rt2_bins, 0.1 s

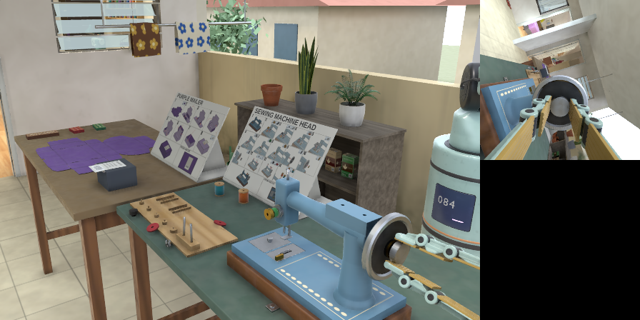R 732 247 205, -1 -100 0, -43 0 90, 39. Base. Camera 1348 634 610, -54 -78 -32, -82 57 -1

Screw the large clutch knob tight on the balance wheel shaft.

0 128 128 128 127 97 128 218 128 128 128
